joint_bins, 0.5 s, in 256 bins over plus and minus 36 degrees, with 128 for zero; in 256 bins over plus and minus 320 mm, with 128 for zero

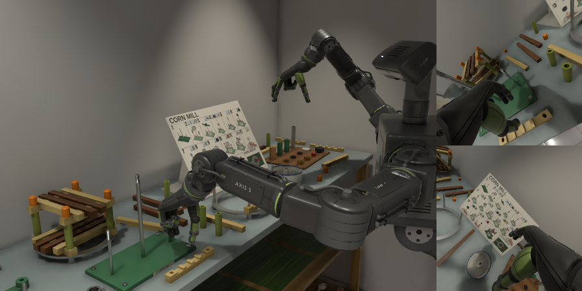R joints 134 64 -83 111 96 -104 52, 383 -292 305, -1 0 -100, 99 -11 -1, 96, tips 15 -12 123, 23 106 124, 6 106 125, -10 40 67, -21 39 60. L joints 90 65 -81 90 87 -62 5, 557 343 71, 0 1 -100, -93 36 1, 41, tips 15 -18 125, 24 -75 125, 6 -75 125, -10 -41 66, -21 -39 59. Torso joints 261. Base. Camera 199 1220 545, 28 -92 -26, -96 -28 -2

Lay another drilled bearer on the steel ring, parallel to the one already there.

128 128 128 128 128 128 128 255 128 128 128 128 128 128 128 128 128 128 128 128 128 128 128 116 151 114 153 123 153 132 63 128 124 128 128 131 128 128 132 128 128 128 128 128 128 128 128 128 128 128
